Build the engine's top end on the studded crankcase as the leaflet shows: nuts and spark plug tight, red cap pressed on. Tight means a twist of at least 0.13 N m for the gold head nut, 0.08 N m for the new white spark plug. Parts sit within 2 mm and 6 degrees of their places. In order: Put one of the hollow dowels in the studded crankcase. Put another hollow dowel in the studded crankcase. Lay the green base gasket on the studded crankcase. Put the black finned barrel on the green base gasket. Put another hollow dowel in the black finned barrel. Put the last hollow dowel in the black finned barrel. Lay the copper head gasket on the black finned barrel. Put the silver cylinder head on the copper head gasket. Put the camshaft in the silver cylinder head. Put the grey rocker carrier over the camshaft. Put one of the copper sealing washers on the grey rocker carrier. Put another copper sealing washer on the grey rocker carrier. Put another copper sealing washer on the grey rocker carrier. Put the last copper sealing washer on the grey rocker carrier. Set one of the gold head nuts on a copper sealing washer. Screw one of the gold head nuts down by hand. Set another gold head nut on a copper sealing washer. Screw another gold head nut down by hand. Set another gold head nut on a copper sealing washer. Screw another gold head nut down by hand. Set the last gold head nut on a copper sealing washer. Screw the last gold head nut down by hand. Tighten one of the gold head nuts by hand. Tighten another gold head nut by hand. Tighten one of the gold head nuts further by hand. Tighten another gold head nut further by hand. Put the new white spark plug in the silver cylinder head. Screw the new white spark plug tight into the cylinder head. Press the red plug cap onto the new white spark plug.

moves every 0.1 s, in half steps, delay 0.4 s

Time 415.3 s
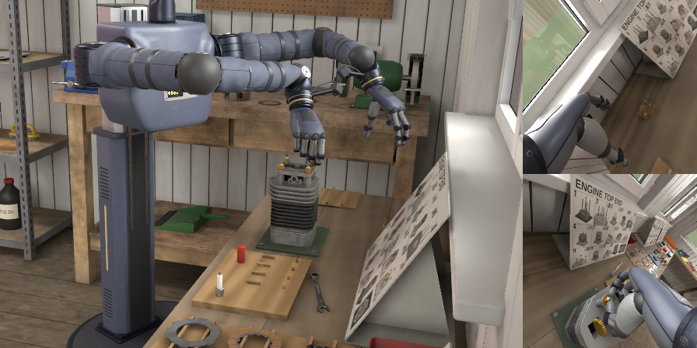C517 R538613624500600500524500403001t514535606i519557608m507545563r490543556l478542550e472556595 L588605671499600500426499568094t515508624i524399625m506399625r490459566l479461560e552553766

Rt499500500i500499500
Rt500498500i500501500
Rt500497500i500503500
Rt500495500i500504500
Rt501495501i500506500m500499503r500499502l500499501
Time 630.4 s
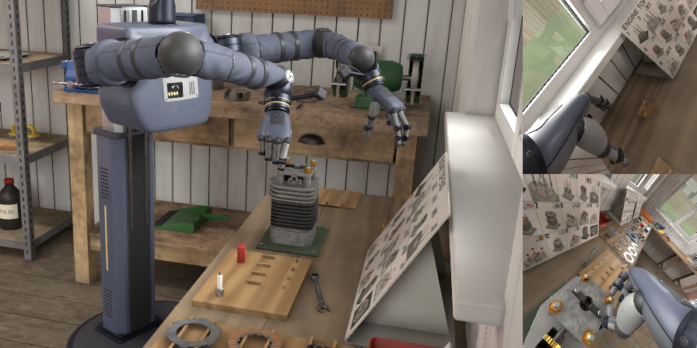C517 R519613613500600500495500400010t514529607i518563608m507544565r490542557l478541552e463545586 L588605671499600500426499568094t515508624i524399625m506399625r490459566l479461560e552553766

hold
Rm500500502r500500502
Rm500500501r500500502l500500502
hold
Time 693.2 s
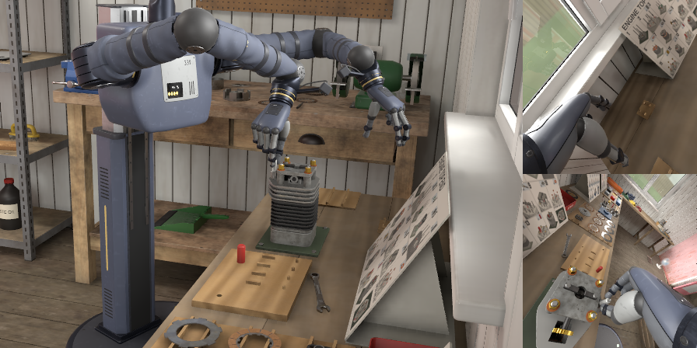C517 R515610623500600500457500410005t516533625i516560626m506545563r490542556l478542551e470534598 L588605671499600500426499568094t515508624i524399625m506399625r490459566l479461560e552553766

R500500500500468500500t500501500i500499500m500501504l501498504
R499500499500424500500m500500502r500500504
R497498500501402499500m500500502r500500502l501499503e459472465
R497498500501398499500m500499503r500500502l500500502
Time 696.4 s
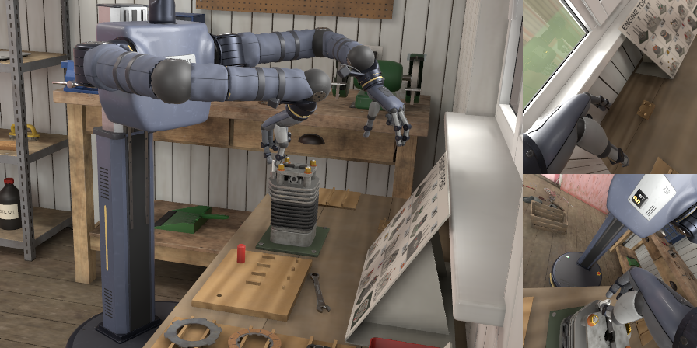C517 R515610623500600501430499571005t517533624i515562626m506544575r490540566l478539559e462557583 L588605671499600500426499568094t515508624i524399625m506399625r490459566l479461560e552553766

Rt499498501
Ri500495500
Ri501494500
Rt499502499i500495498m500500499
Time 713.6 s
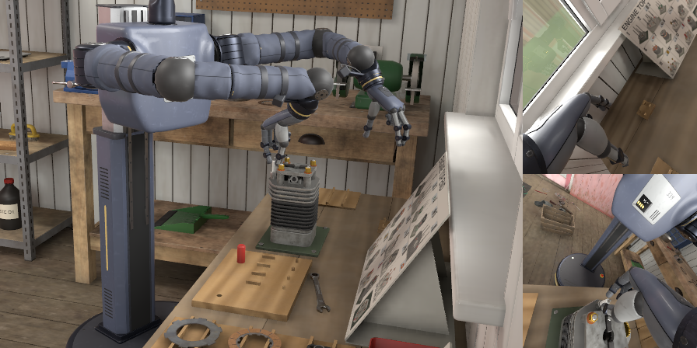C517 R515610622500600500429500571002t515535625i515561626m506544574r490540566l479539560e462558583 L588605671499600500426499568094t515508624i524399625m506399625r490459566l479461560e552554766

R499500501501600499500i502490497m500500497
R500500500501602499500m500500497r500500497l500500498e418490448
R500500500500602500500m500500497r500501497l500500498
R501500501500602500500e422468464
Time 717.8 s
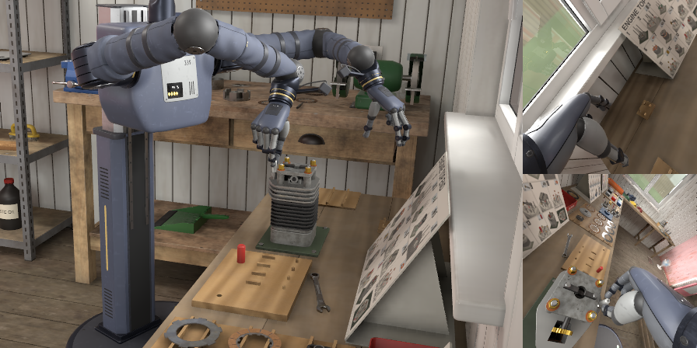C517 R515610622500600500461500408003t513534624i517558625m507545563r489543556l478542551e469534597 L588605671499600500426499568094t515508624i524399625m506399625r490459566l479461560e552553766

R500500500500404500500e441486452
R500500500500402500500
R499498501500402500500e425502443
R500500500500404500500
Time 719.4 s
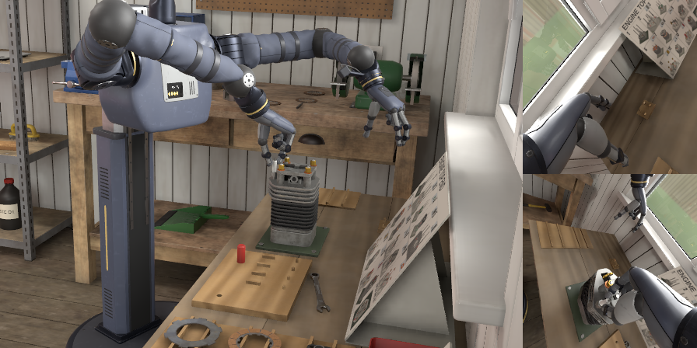C517 R515610623500600500585500552003t513534624i517558624m507545563r489543556l478542551e431538568 L588605671499600500426499568094t515508624i524399625m506399625r490459566l479461560e552553766

hold
hold
Rt501500500i499501500m500499503r500499502l500499502
Rt501504500i498503500m500499512r501497510l501497509
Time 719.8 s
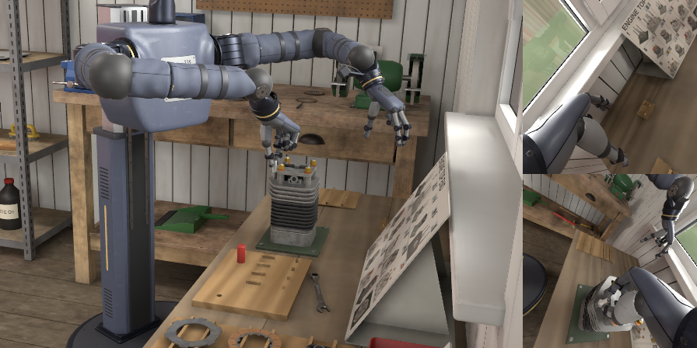C517 R515610623500600500555500583003t513534624i517559625m507545563r489543556l478542551e433556566 L589605671499600500426499568094t515508624i524399625m506399625r490459566l479461560e552553766

hold
Rt501504500
R500498500t501501500
Rt501505498i500495499m500500499r499500500l500500499
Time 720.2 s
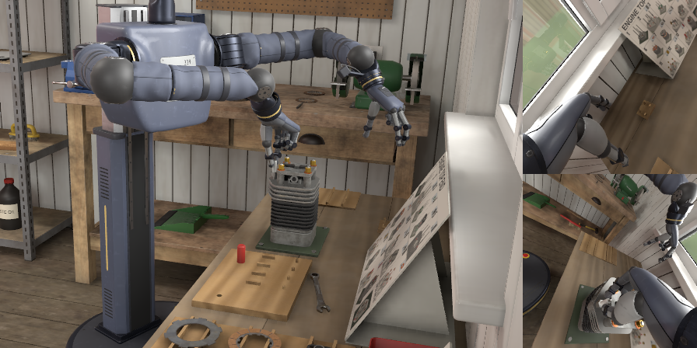C517 R515610623500600500555500584003t514534624i517559625m507544564r490543557l478541552e433556566 L588605671499600500426499568094t515508624i524399625m506399625r490459566l479461560e552553766

Rt502510496i502490497m500500497r500500497l501500497
Rt502513495i502488496r500500497
Rm500500497r500500497l501501497
Rm500500497r500500497l501500497
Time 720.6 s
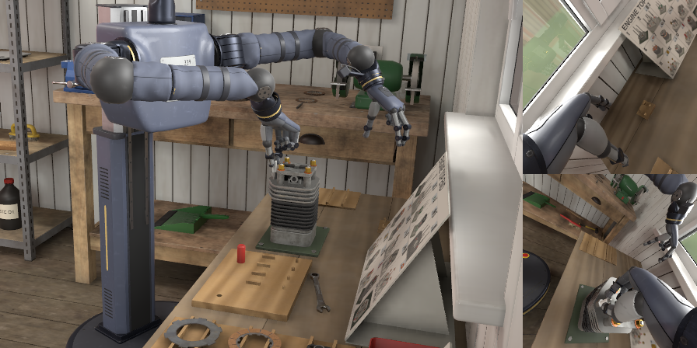C517 R515610622500600500555500584001t515537624i516561625m507544574r490540566l479539560e433556566 L588605671499600500426499568094t515508624i524399625m506399625r490459566l479461560e552553766

Rm500500497
Rm500500497r500500497l500500498
Rm500500497r500500497l500500498
R500500500500520500500
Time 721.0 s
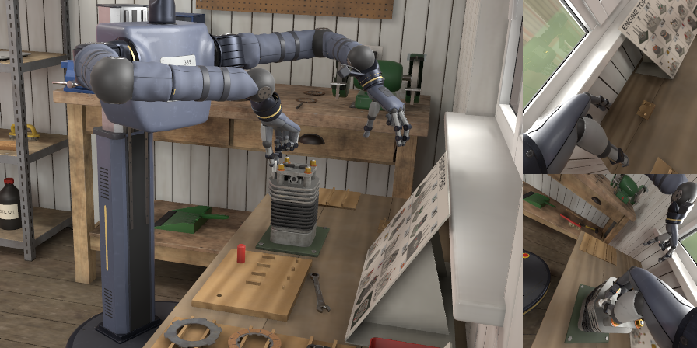C517 R515610622500600500555500584000t515538623i516558624m507544570r490540562l479539556e433556566 L588605671499600500426499568094t515508624i524399625m506399625r490459566l479461560e552553766

R500500500500550500500m500500497r500501498l500501498e483462498
R500500500500566500500
R500498500500570500500t502512496m500500497
R500500500500568500500t503512496r499501499l500501499
R501500499500568500500e503488503
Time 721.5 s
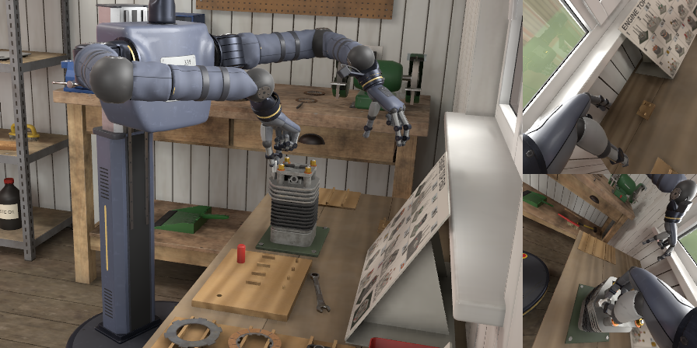C517 R515610622500600500564500577000t515538623i516558624m507544567r491540558l479539553e431553565 L588605671499600500426499568094t515508624i524399625m506399625r490459566l479461560e552553766

R501500499500574500500
R501500499500580500500t507512496m500501499r500501499l500501499
R501498499500586500500
R500500497500594500500
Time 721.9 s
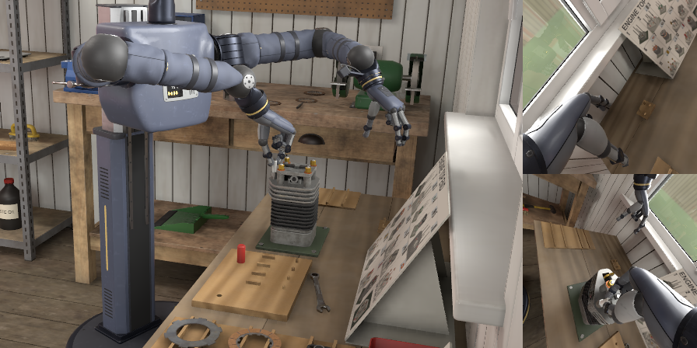C517 R515610623500600500594500535000t512538623i516558624m507544564r490541557l479541552e430545566 L588605671499600500426499568094t515508624i524399625m506399625r490459566l479461560e552553766

R500500500500598500500e580492540
R500500503499598501500
R502498504499598501500t508511496r500501500e585496555
R503498506499598501500
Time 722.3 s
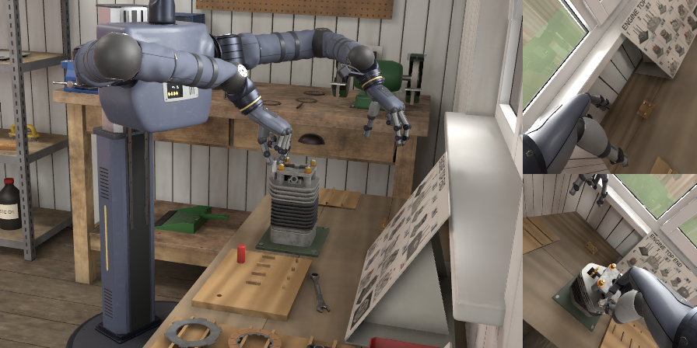C517 R515610622500600501596500473000t511538623i517558624m507545563r490542556l478542551e440546570 L588605671499600500426499568094t515508624i524399625m506399625r490459566l479461560e552553766

R503500506499596501500t509511497i501493498e570482563
R504500504500596500500e559456569
R504498504500598500500t510510497e549452568
R507498504501598501500t505510497i501492498e540450569
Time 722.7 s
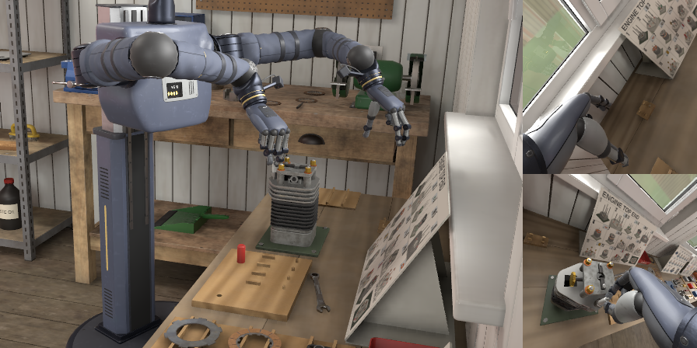C517 R514610622500600500552500414000t512539623i516556624m507545563r490543556l478542551e457545581 L588605671499600500426499568094t515508624i524399625m506399625r490459566l479461560e552553766

R510498501501572501500i501492497e527464551
R508498500500534500500t505509497e510484522
Ri502491497
hold
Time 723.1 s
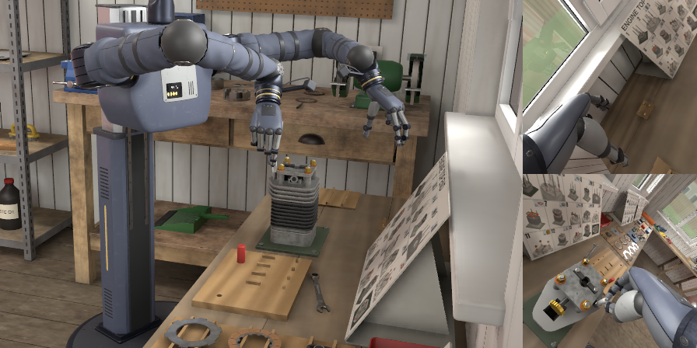C517 R514610622500600499481499402000t511542622i517555623m507545562r490543556l478542551e468536595 L588604671500600500426500568094t515508624i524399625m506399625r490459566l479461560e552553766

R500500500500500500500t507509497
hold
hold
hold
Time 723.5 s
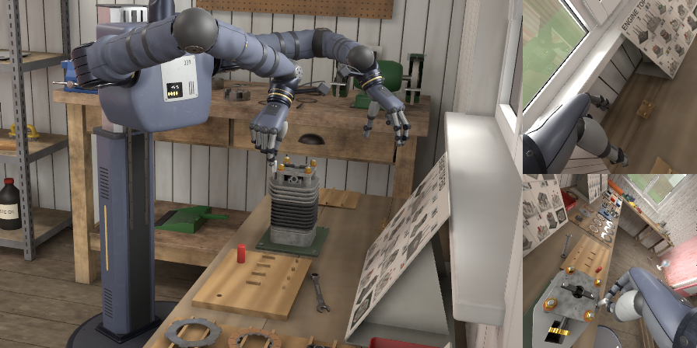C517 R514610623500600499458499409000t509543622i517554624m507545562r490543556l478542551e470534598 L588605671499600500426499568094t515508624i524399625m506399625r490459566l479461560e552553766

hold
R500500500500500500500
hold
hold
hold
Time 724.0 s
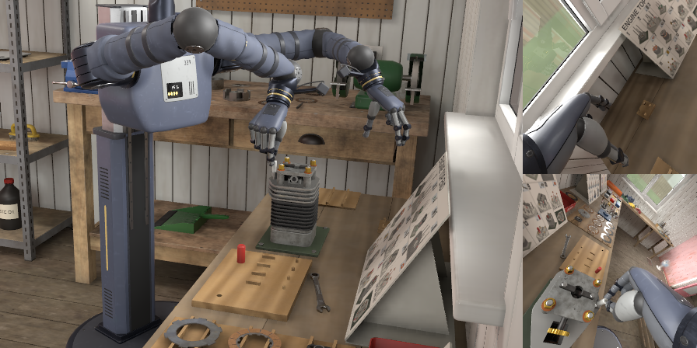C517 R513610622500600498458498409000t510543622i517553624m507545562r490543556l478542551e470534598 L588605671499600500426499568094t515508624i524399625m506399625r490459566l479461560e552553766

Rt506507498
Rt505499500i499499499m500500502r500499502l501499502
Rt504488502i498508501m499499507r500499504l501498505
Rt505483503i498513502m499498510r500498509l501497506
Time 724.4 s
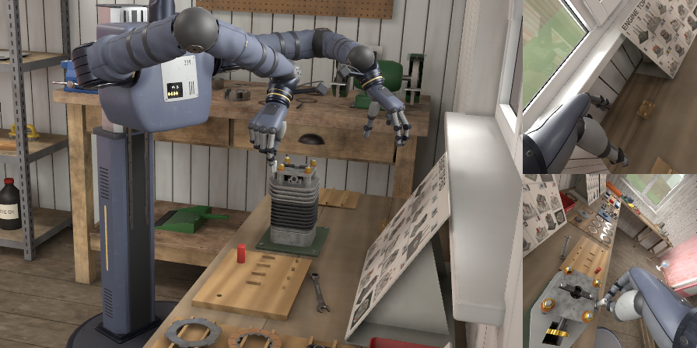C517 R513610622500600497458497409000t511546621i518553624m507545562r490543556l478542551e470534598 L588605671499600500426499568094t515508624i524399625m506399625r490459566l479461560e552553766

Rt505481503l500498506
Rt505484502i499507501m500500505l500499504
R501502501t502493501l500500503
Rt500500501r500499501
Rt499503500m500500501
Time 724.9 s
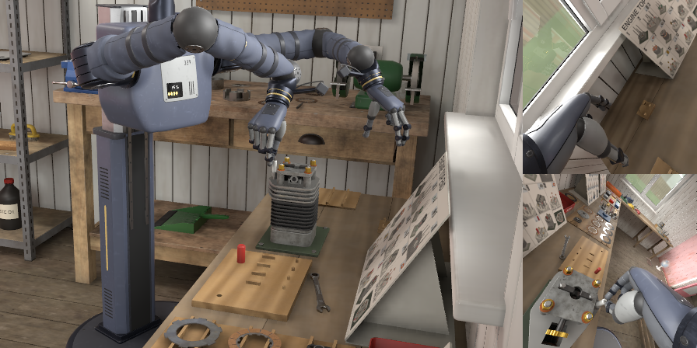C517 R513610622500600497458497409004t513534623i516562625m506543571r490541562l479539556e470533598 L588605671499600500426499568094t515508624i524399625m506399625r490459566l479461560e552553766

hold
hold
hold
R499500499503500500500
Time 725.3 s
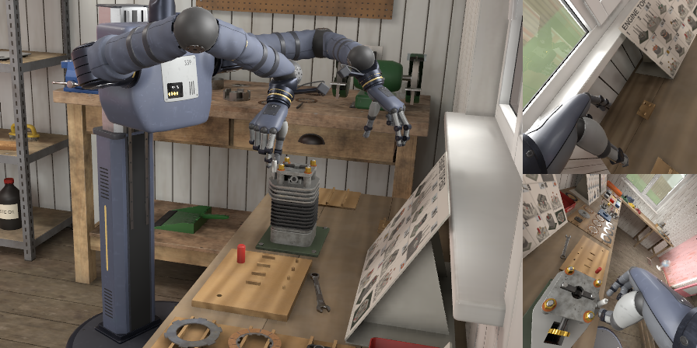C517 R514610622500600498458498409015t516525625i515566625m506544574r490540566l479539560e470534598 L588605671499600500426499568094t515508624i524399625m506399625r490459566l479461560e552553766

R499500499506500500500
Re500498494 Le500492500
R500502500e504494498 L500502500e500486500
Re507490501 Le501482499
Re507488501 Le501480499
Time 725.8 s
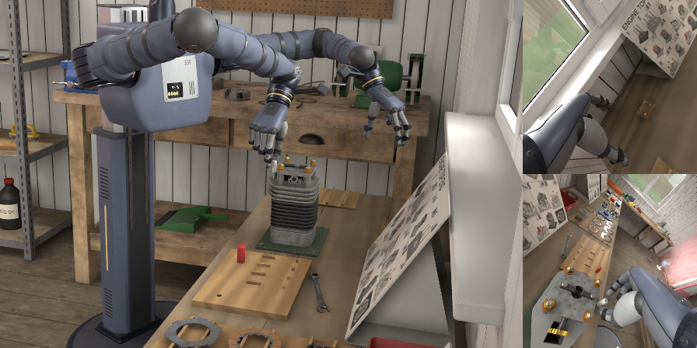C517 R513610622500600500458500409013t515527624i515566626m506544574r490540566l479539560e469534597 L588605671499600500426499568094t515508624i524399625m506399625r490459566l479461560e552553766

Re507486501 Le501476499
Re509486502 Le503474497
Re509484502 Le503472497
Re509486502 Le503470497
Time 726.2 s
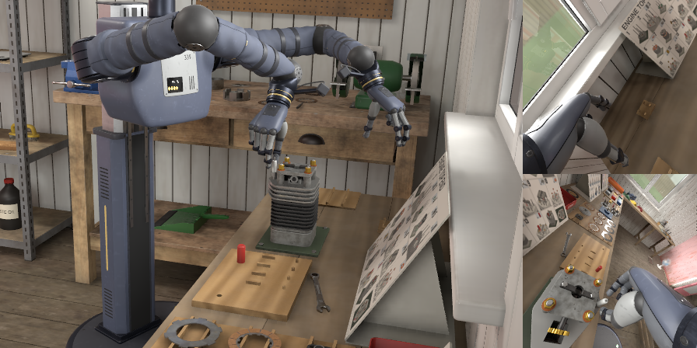C517 R514610622500600500458500409013t515527624i515566626m506544574r490540566l479539560e470532597 L589605671499600500426499568094t515508624i524399625m506399625r490459566l479461560e552550766

Re509486502 Le503472497
Re509484502 Le503472494
Re509484502 Le503468494
Re507484504 Le503468494
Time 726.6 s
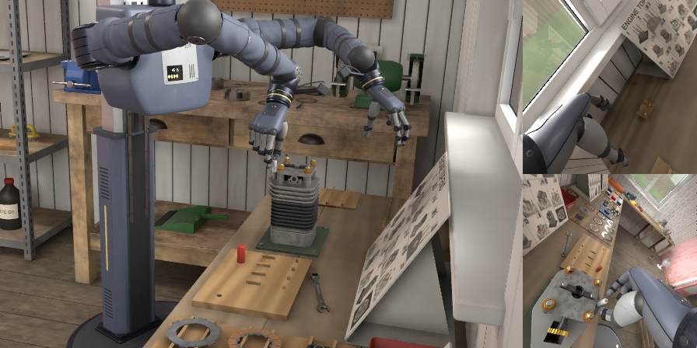C517 R514610622500600500458500409013t515527624i515566626m506544574r490540566l479539560e472528598 L588605671499600500426499568094t515508624i524399625m506399625r490459566l479461560e553543765

Re507486504 Le503474494
R500498500e506488503 Le503478494
Re504488504 L500498500e503480494
Re503492503 Le501484496
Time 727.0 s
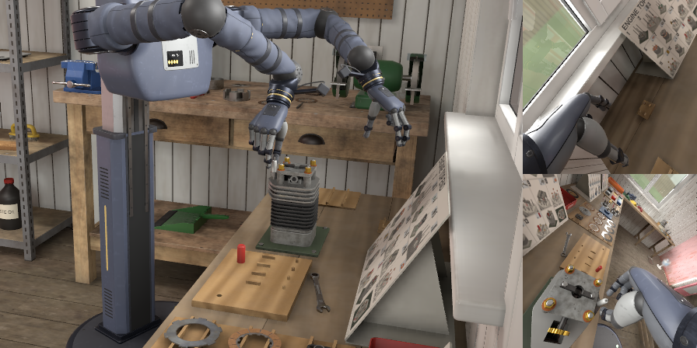C517 R514610622500600500458500409013t515527624i515566626m506544574r490540566l479539560e474525598 L588605671499600500426499568094t515508624i524399625m506399625r490459566l479461560e554536764

Re503494503 Le503488497
hold
Re500498500 Le500498500
hold
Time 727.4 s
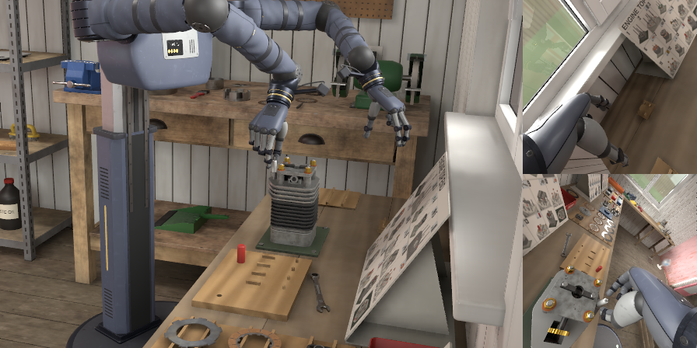C517 R514610622500600500458500409013t515527624i515566626m506544574r490540566l479539560e475522599 L589605671499600500426499568094t515508624i524399625m506399625r490459566l479461560e554532763

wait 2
R499498501498496496500e497500494
R499498501498490493500e494504489
R497498500497482489500e489510482
R497498500495476485500e485516475
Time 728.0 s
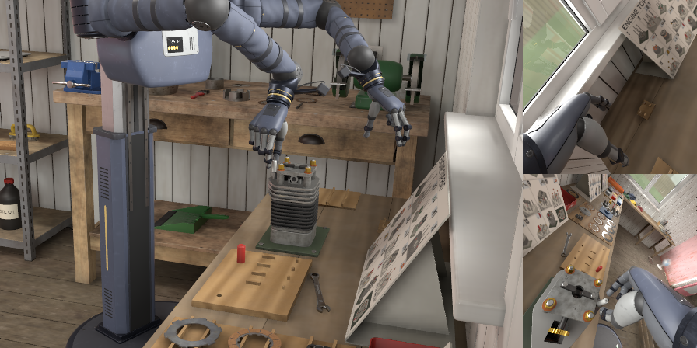C517 R514610622500600500458500409013t515527624i515566626m506544574r490540566l479539560e475522599 L589605671499600500426499568094t515508624i524399625m506399625r490459566l479461560e554531763

R499498501495474482500e482516473
R499500501496472480500e479518470
R497500503498474482500e477518469
R497498500496476483500e479518473
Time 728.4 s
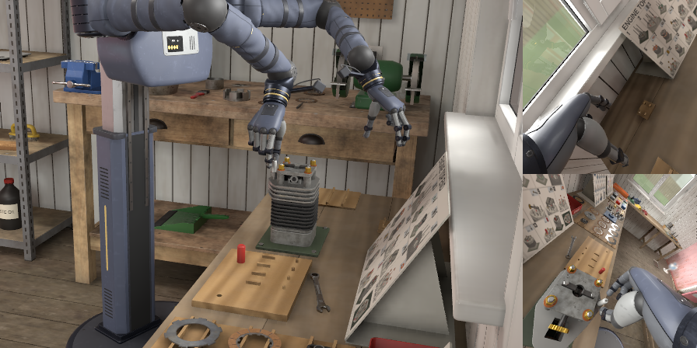C517 R514610623507600498468501405013t515527624i515566626m506544574r490540566l479539560e473524595 L589605671499600500426499568094t515508624i524399625m506399625r490459566l479461560e554531763

R497500500495482488500e485518481
R499500501497488492500e489516488
hold
hold
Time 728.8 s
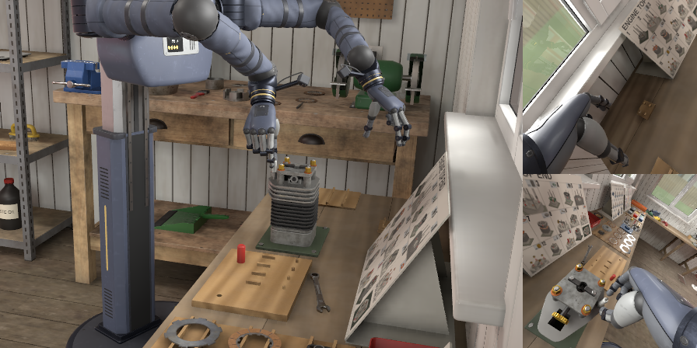C517 R514610623521598498488501401013t515527624i515566626m506544574r490540566l479539560e468528589 L589605671499600500426499568094t515508624i524399625m506399625r490459566l479461560e554531763

hold
hold
R497502500500500494500e494512495 Le499500499
R497502500501500487500e488528489
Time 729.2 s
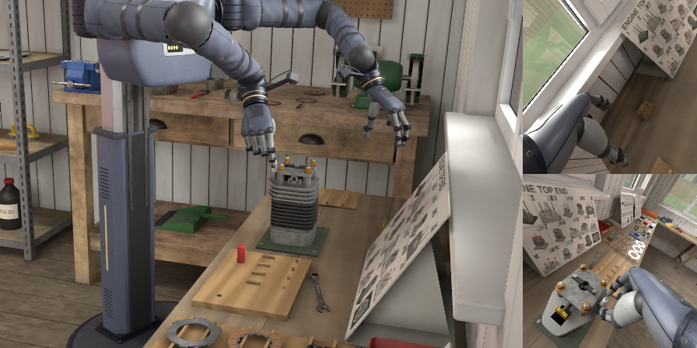C517 R514610623526597498495500400013t515527624i515566626m506544574r490540566l479539560e467530588 L589605671499600500426499568094t515508624i524399625m506399625r490459566l479461560e554531763

R497504500499500477500e478550480
R496506499497502470500e465584476
R494508500498502466500e455600478 L499498499
R494508500498502466500e450598484
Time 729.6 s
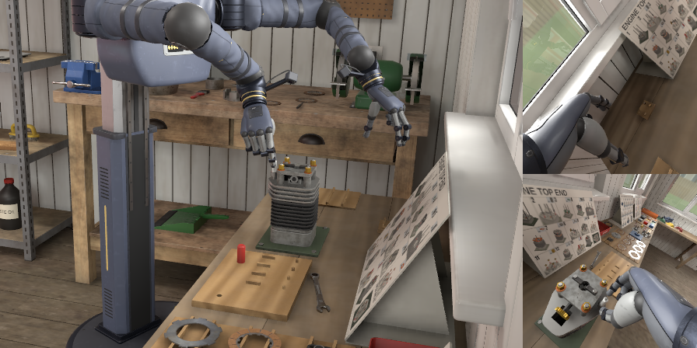C517 R514610623530595498495500400013t515527624i515566626m506544574r490540566l479539560e466533586 L589605671499600500426499568094t515508624i524399625m506399625r490459566l479461560e554531763

R494508500497502465500e449592491
R494508500498502463500e449584497
R496508502498502463500e448578501
R496508502498502463500e445574507
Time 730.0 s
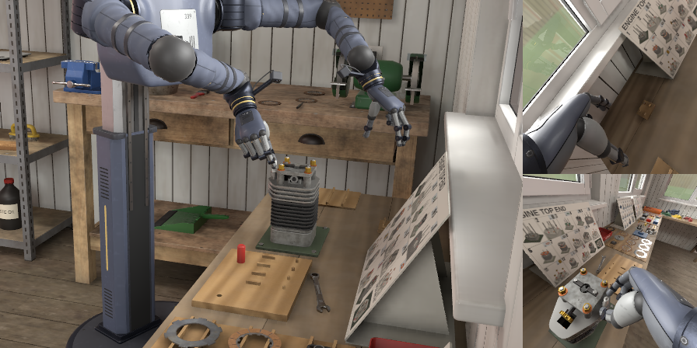C517 R514611623552585497494500400013t515527624i515566626m506544574r490540566l479539560e457552582 L588605671499600500426499568094t515508624i524399625m506399625r490459566l479461560e554531763

R494510500497500462500e442570510
R496514499497500462500e437572516
R497518500498502463500e429576525
R497524500497500465500e421578534
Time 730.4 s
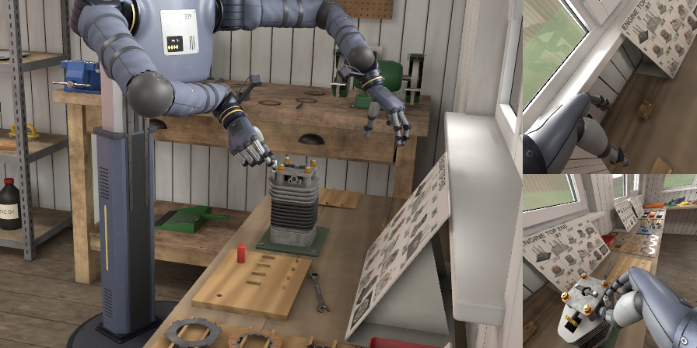C517 R514612623573568495492500400013t515527624i515566626m506544574r490540566l479539560e445570582 L589605671499600500426499568094t515508624i524399625m506399625r490459566l479461560e554531763

R497524500497496468500e413572537
R496522499499490472500e407558535
R497514497499480483500e420526508
R500504494500470494500e437494481
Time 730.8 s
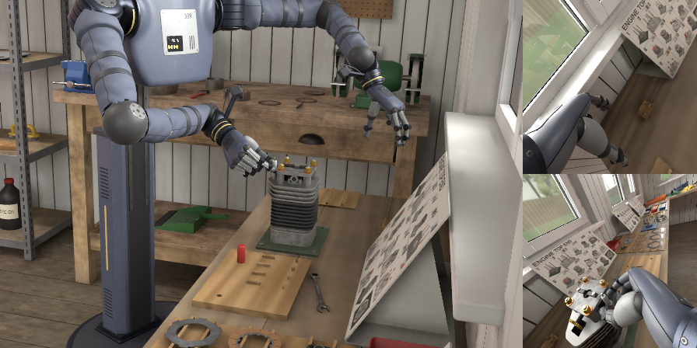C517 R514615623588546493492500400013t515527624i515566626m506544574r490540566l479539560e430586587 L588605671499600500426499568094t515508624i524399625m506399625r490459566l479461560e554531763

R501500493500464497500e445478469
R501502493500464500500e447474469
R501500493500464500500e453474471
R503498494500464500500e456472474
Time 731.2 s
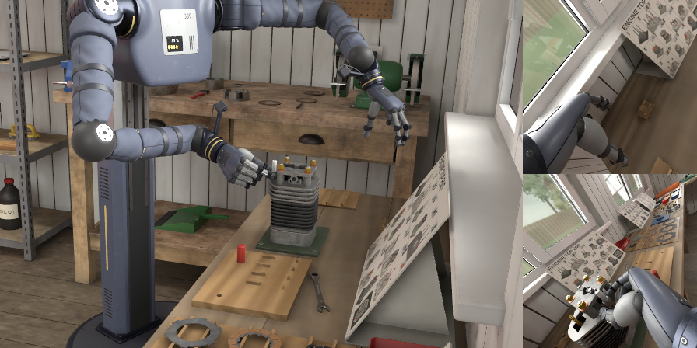C517 R513618623594534506506500400013t515527624i515566626m506544574r490540566l479539560e413593590 L588605671499600500426499568094t515508624i524399625m506399625r490459566l479461560e554531763

R503500494500466500500e462474479
R500502494500468500500e467478483
R500500494500476500500
R500500497500486500500e486492495
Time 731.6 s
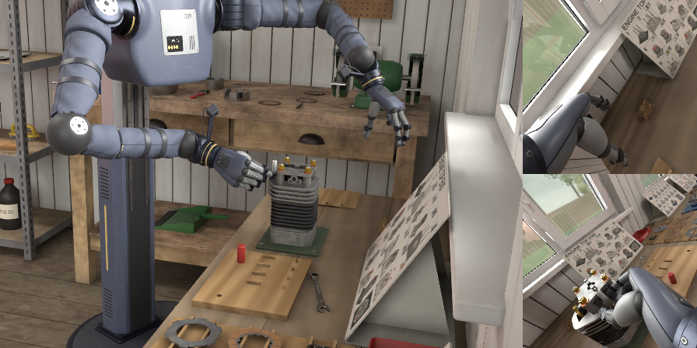C517 R514618622589534531533500406013t515527624i515566626m506544574r490540566l479539560e402587584 L588605671499600500426499568094t515508624i524399625m506399625r490459566l479461560e554531763

R501500499500492500500
hold
hold
hold
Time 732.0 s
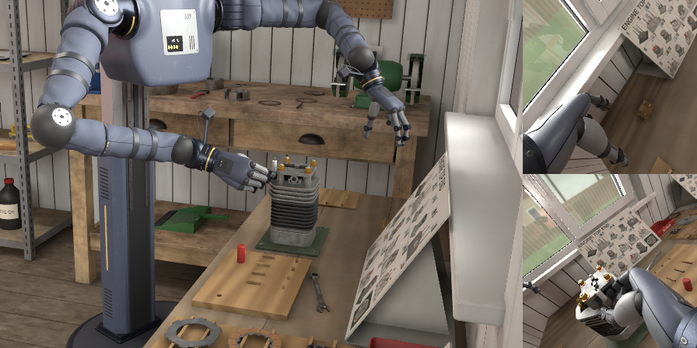C517 R513618622582534546550500413013t515527624i515566625m506544574r490540566l479539560e397584581 L588605671499600500426499568094t515508624i524399625m506399625r490459566l479461560e554531763

Rt500505500i500495500
hold
Rt500505500i500495500
Rt500505500i501494500
Rt500504500i500499500
Rt500501499i500497499
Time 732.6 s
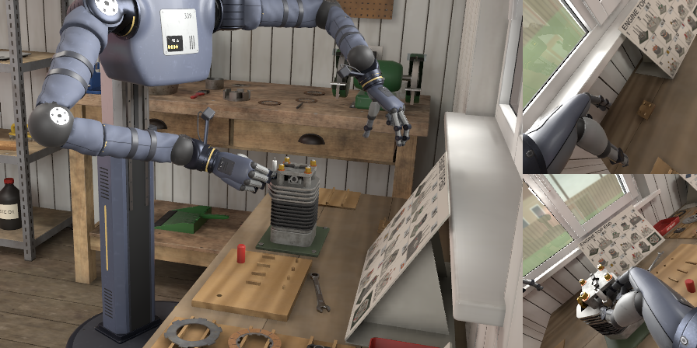C517 R514618622581534548551499414010t515529624i515564626m506544574r490540566l479539560e397584581 L588605671499600500426499568094t515508624i524399625m506399625r490459566l479461560e554531763

Rt501509497i502489496m500500498r500501499l500500499
Rt502517494i504481493m500500497r500500497l501500497
Rt502522492i504476490
Rm500500497r500500497
R499496501m500500497r500500497l501500497
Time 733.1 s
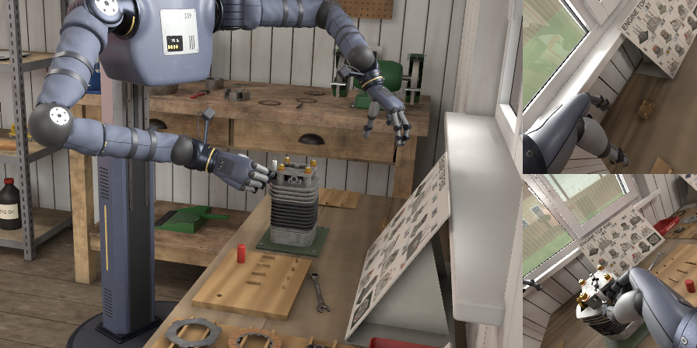C517 R514618622581534547551500414004t515533624i515561626m506544574r490540566l479539560e397584581 L588605671499600500426499568094t515508624i524399625m506399625r490459566l479461560e554531763

Ri494478490m500500497r500500497
Rt502522491m500500497r500500497
Rt504522491m500500497r500500497l500500498
hold
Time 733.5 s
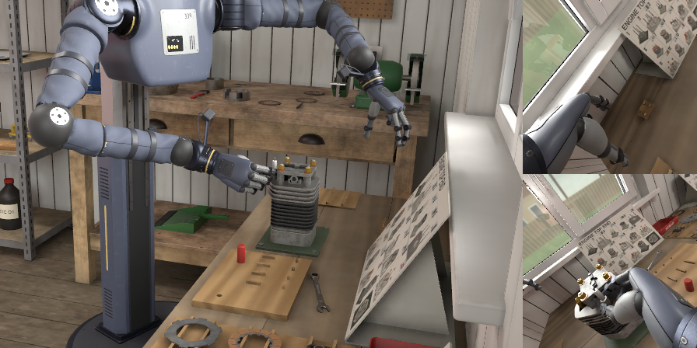C517 R513619621581534547550500414001t517534624i527556625m506544570r490540562l479539556e396584581 L588605671499600500426499568094t515508624i524399625m506399625r490459566l479461560e554531763

Rt509521492m500500497r500501498l500501498
hold
R499506501501504501500
R497504503501508501500t510522491m500501498r499501499l500501499e495518514
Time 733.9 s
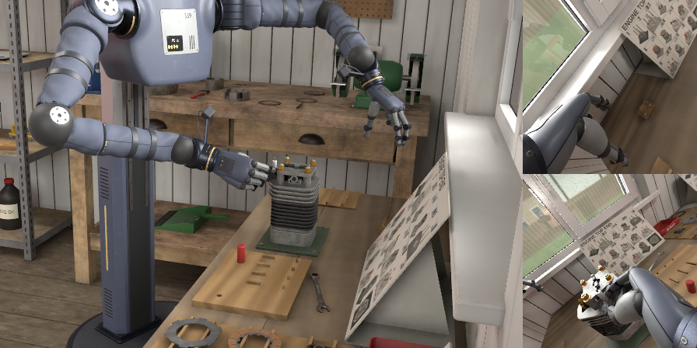C517 R514618622581534547551499414001t513535624i521558625m506544567r491540559l479539553e397584581 L588605671499600500426499568094t515508624i524399625m506399625r490459566l479461560e554531763

R497504503501516501500e493530526
R496504504500524500500e494540540
R496504504499528501500t511522491r500501499l500501499e494546551
R497504506501530501500e496550561
